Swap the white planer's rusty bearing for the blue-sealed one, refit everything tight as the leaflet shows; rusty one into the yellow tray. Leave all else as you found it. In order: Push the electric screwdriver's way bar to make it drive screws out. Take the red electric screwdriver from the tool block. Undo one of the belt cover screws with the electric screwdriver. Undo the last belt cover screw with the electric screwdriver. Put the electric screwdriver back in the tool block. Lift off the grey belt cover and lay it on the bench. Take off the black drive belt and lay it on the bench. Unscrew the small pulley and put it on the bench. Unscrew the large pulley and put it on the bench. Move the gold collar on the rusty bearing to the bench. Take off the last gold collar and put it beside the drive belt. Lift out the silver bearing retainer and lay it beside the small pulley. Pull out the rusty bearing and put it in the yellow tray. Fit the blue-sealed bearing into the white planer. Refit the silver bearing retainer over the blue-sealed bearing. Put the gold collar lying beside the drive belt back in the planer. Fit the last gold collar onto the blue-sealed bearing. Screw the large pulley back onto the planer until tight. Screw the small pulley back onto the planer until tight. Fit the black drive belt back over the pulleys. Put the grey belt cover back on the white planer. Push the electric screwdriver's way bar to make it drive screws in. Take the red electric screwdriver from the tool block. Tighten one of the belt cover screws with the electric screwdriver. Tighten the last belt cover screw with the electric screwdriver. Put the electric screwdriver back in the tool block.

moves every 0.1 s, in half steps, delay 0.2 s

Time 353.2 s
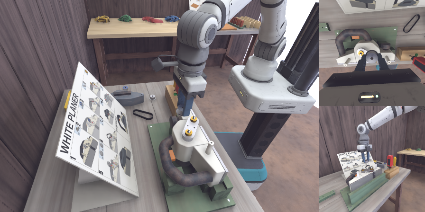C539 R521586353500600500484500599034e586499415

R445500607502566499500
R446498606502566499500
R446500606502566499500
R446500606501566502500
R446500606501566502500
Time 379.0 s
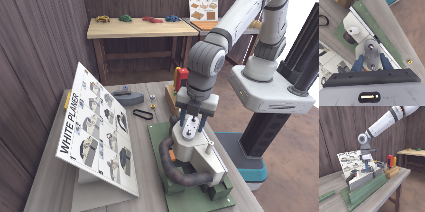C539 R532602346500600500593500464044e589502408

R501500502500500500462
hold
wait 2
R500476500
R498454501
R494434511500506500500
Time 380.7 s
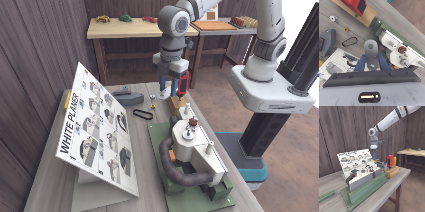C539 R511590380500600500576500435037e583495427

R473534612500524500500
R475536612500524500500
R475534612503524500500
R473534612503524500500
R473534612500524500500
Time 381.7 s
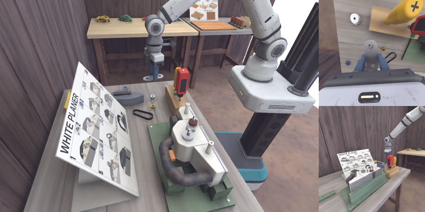C539 R496608438500600500542500409037e572496450

R480570587502526499500
R485592559500526500500
R492602533501526502500
R496596514501522502500
R498578504501514502500
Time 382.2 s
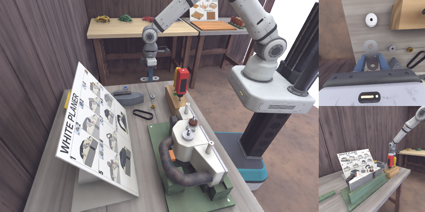C539 R492626454501600500522500402037e562506458

R500548500
R502526499500502500500
R502512499
R502510499
hold
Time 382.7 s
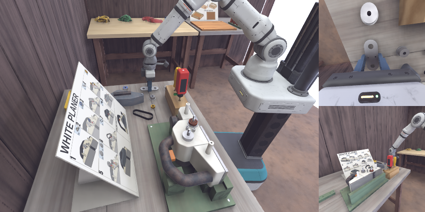C539 R492639454500600500516500401037e557513458

hold
R500502500500500500513
hold
R500500500
hold
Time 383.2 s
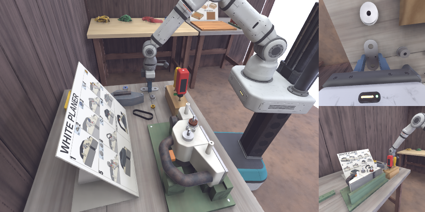C539 R492639454500600500516500401050e557513458

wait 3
R502480496500498500491
R505456488500496500500
R515432468498492501500
R523422448498490501500
R529420432500488500500
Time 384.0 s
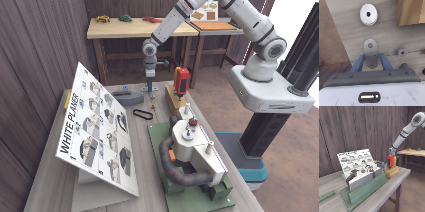C539 R492634453500600500517500402041e560508457

R532422424502486499500
R535426419500486500500
R535428416499488498500
R537430415499488498500
R536432413499488498500
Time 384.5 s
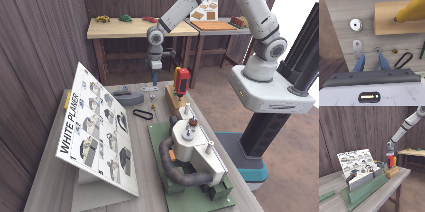C539 R500614435499600500528500404041e573496448

R537434412500488500500
R540438409500488500500
R540446406500486500500
R541454404499486498500
R542460399499486498500
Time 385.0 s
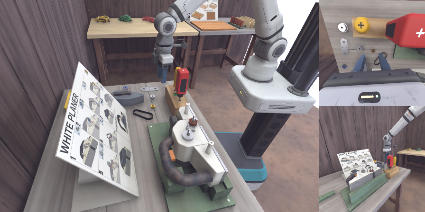C539 R510598413499600500538500407041e584489440

R544468398499488498500
R544476395500488500500
R544482395500488500500
R544490392500486500500
R545494394499486498500
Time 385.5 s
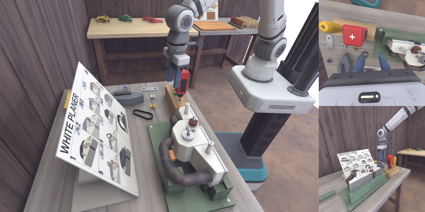C539 R520590388500600500548501412041e591488431

R544498395499488498500
R542500399499488498500
R537500415500490500500
R529500432500492500500
R520498456
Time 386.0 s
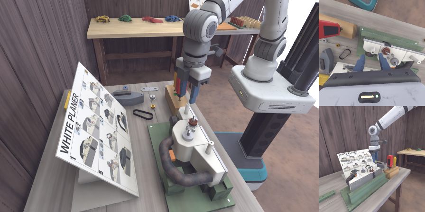C539 R531589362500600500558500418041e594492419

R512500471497496500500
R507500486
hold
R500500500500500500500
hold
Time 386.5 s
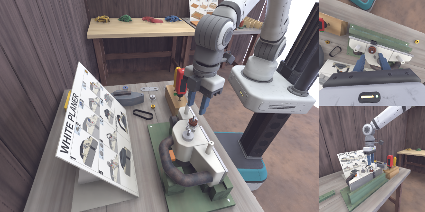C539 R535589353500600500560500420041e594493416

hold
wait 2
R500522500
R500544500
R500562500
R500562500
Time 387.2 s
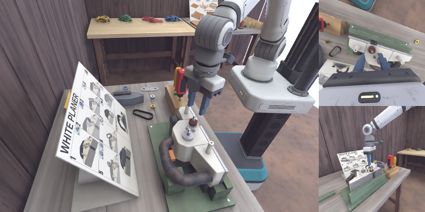C539 R535591353500600500560500420041e593494415

R500550500
R500532500
R500514500
R500504500
hold
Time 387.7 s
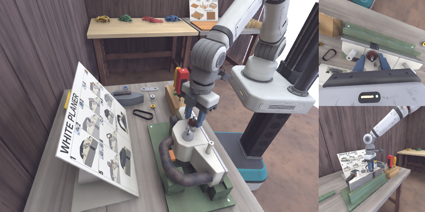C539 R535603353500600500560500420041e591498412

R500500500500500500460
hold
hold
hold
hold
hold
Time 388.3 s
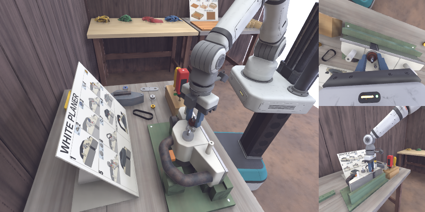C539 R535604353500600500560500420029e591498412

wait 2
R500480500
R500460500
R500444500
R497440503
R484440512
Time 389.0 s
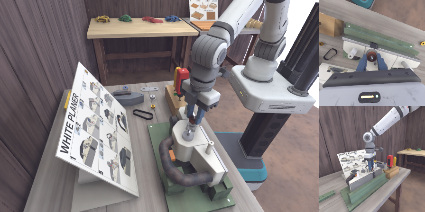C539 R535597353500600500560500420029e592496414

R464440523
R445450537
R432460544
R438474541
R450484533
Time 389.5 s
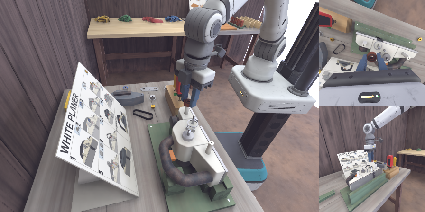C539 R525584360500600500560500420029e590494419

R466490522
R478494514
R490496506
hold
hold
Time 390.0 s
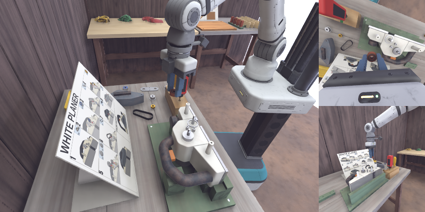C539 R517582365500600500560500420029e586495421

hold
B502500500
B509500499
B519500498
B529500496
B537500494
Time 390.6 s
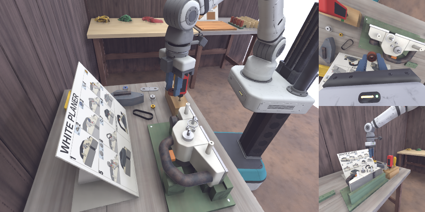C539 R514581365500600500560500420029e583495421

B542500492
B545499490
B545499489
B543499491
B538498493
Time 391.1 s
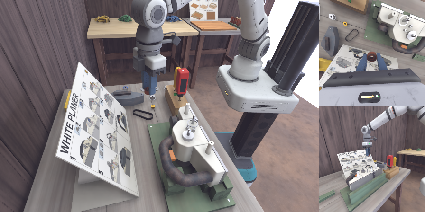C539 R491582366500600500559500419029e562495421

B530498494
B520497498
hold
hold
hold
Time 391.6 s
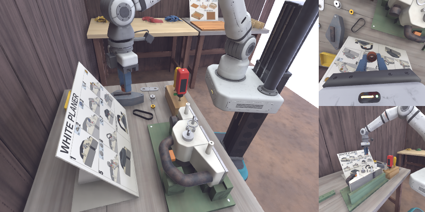C539 R476582369500600500558500418029e548495422

hold
hold
hold
hold
hold
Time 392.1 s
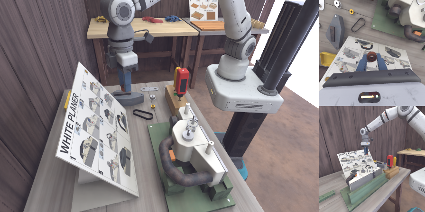C539 R477582369500600500558500418029e548495422

R492500521498502501500 B500500500
R480500544497504503500
R467498571497508505500
R459498587497508505500
R451500596497510505500
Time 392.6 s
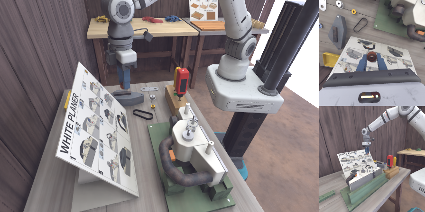C539 R473582376498600498555500417029e548494426

R445502601497510505500
R435506596498512507500
R427508590497512508500
R415510579497512508500
R409514572497512508500
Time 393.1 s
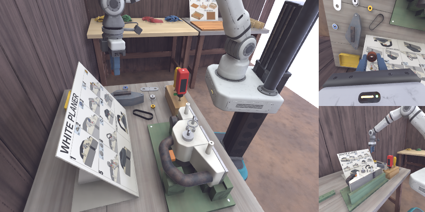C539 R458582399493600496548500412029e543493437

R400518556498512510500
R398522544498512510500
R400522532497510508500
R409522521498510507500
R417522511498508507500
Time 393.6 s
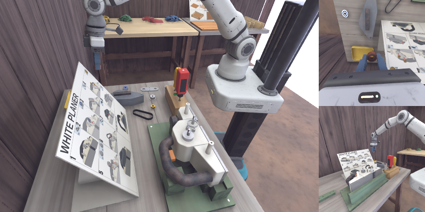C539 R432588414486599494538500408029e529505441

R419528507498508507500
R419548507497510508500
R419570507497512508500
R433588505498514510500
R450594504498512510500
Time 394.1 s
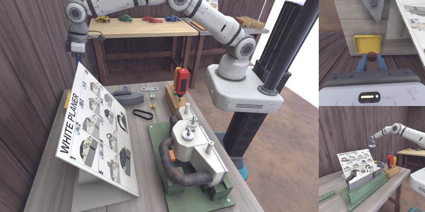C539 R413597415480598493531500405029e514525441

R471586504498510510500
R486570502498508507500
R494550500
R499530498500504503500
R500514500
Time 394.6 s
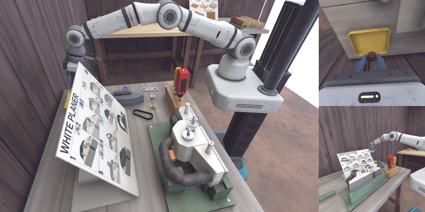C539 R406617416474596494523500403029e509538441

hold
hold
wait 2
R505516503502500496500
R511536506501500492500
R512558508502500490500
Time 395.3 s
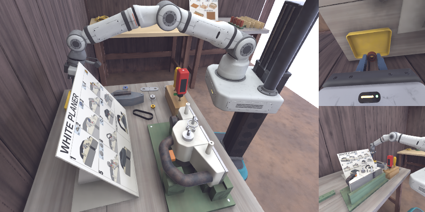C539 R406619416473596494522500402029e509539440

R511564506501500492500
R508562503
R504550502
R501530502
R500516500
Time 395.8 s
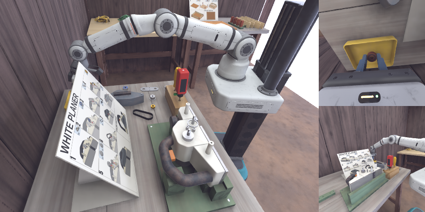C539 R408633418480598495522499402029e507547440

R500508500
R500508500502500499500
hold
hold
hold
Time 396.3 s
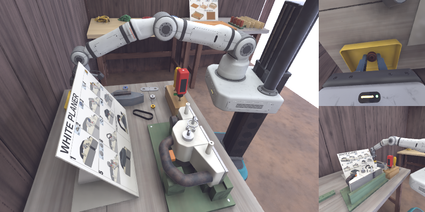C539 R408636418480598495522500402028e506549440

R500502500500500500511
hold
R500500500
hold
hold
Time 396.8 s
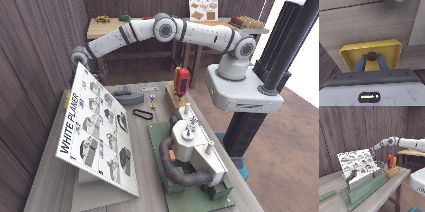C539 R408637418480598496522500402039e506550440

hold
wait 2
R500478500
R501458502500500500505
R505438506500496500500
R512438514500492497500
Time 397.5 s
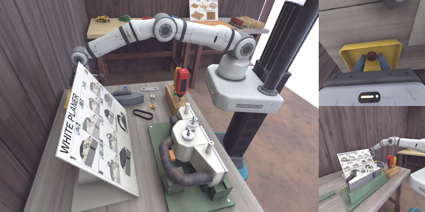C539 R408634418480598496522500402039e507547440

R527444537502486493500
R543460561502482490500
R549478569502482490500
R548492564503484492500
R561502558503482492500
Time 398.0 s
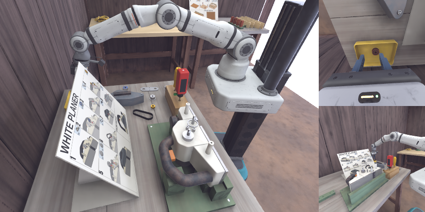C539 R414622426485599495532500405044e510532446

R578506562503480492500
R595508557505480490500
R603510554505480490500
R606512545506480489500
R602512544505480490500
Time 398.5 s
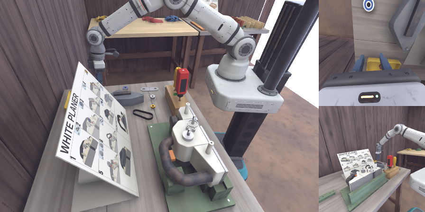C539 R432623441492600496547500412044e518516453

R588510534506482492500
R571508526505486493500
R549506516503492495500
R529504512502496496500
R514502507502498499500
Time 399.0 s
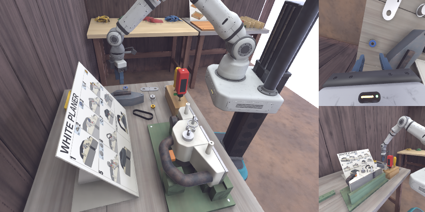C539 R454625450499600499559500420044e526505456

hold
hold
hold
hold
R504518502
R507538505
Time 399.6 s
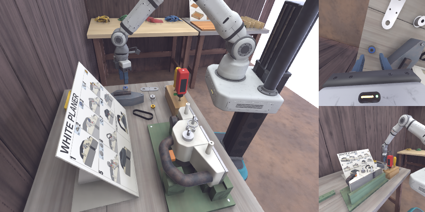C539 R457626451500600500560500420044e526505456

R507552505
R503552503
R501540502
R501526502
R500512500
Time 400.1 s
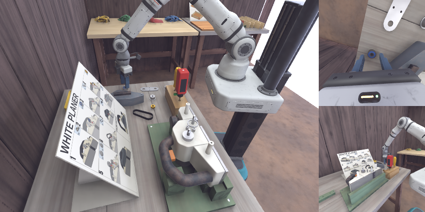C539 R458636452500600500560500420044e522510457

hold
hold
R500498500500500500460
R500498500500500500460
R500498500500500500460
hold
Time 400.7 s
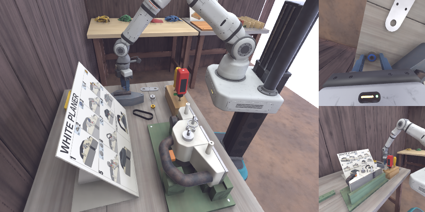C539 R458638452500600500560500420044e521511457

R500500500500500500465
hold
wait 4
R503476497
R508452493
R519426476
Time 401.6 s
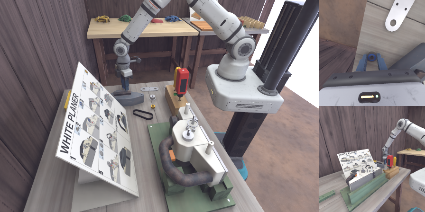C539 R458638452500600500560500420029e522510457

R533416458
R547418438
R557428426
R565442417
R567450412
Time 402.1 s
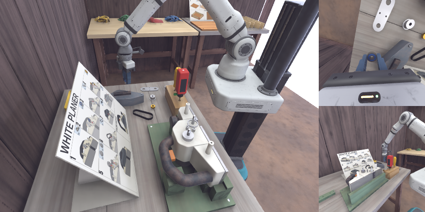C539 R465620443499600500560501420029e535496451

R568456411
R569460408499500498500
R569460408
R570460410
R570460410
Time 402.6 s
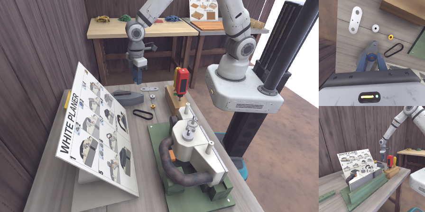C539 R482608421500600500560501420029e550487443

R570460410
R570462407
R570460410
R570460410
R570460410
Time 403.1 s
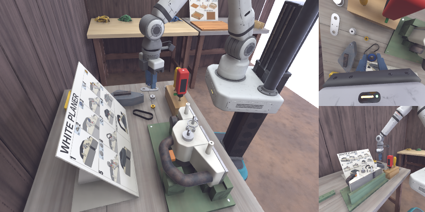C539 R500598398499600500560501420029e563481436

R569462408
R569460408
R569462408
R570464410
R570470410
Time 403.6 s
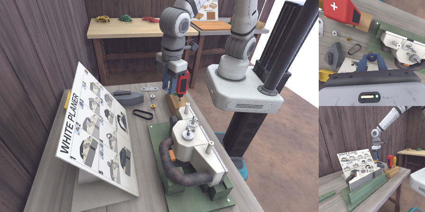C539 R517588376499600500560501420029e573479431

R568478411
R556498424
R542516445
R520526472499500498500
R508524491
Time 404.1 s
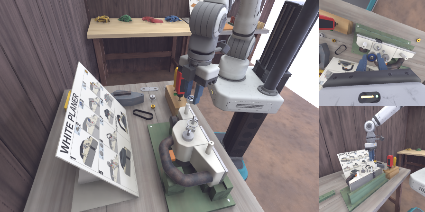C539 R533584355500600500560501420029e578481423

R500514500
hold
R500500500
hold
hold
hold
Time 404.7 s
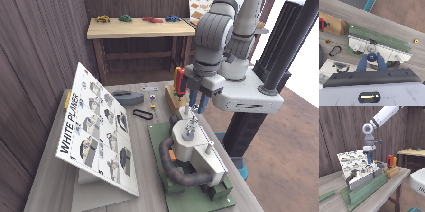C539 R535588353500600500560500420029e577482422

hold
R500518503
R500534503
R500542503
R500536500
R501534502
R500532500
R500532500
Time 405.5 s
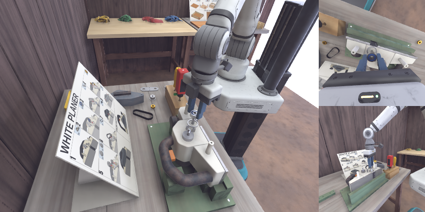C539 R535596354500600500560500420029e575484418

R500530500
R500528500
R499522498
R500512500
hold
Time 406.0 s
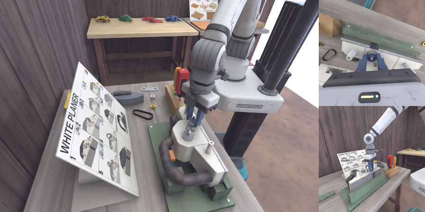C539 R535603354500600500560500420029e573486415

hold
R500504500500500500511
R500500500
hold
hold
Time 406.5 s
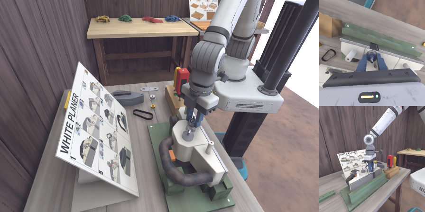C539 R535604354500600500560500420036e573486415

hold
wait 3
R500478500
R500456500500500500510
R500438503
R496436511500504500500
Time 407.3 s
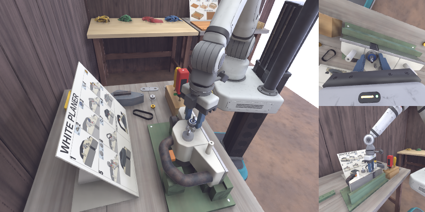C539 R535601353500600500560500420040e574485417

R483442536500508500500
R471452568500512500500
R466472586502512499500
R464486587502512499500
R466500580500512500500
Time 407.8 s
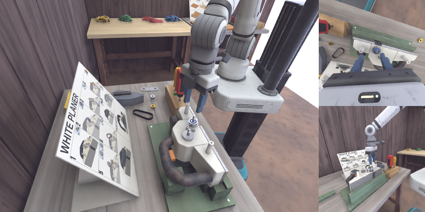C539 R531587362500600499556500417050e577479429

R466508580500510500500
R464520590501510502500
R459530596501512502500
R458538601501514502500
R458542601500514500500
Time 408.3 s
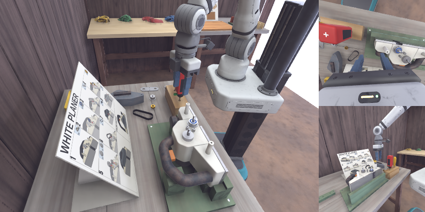C539 R522589384500600499547499412050e576476438

R458548601502514499500
R458552598503514500500
R458556598501514502500
R459556596501512502500
R461556598501512502500
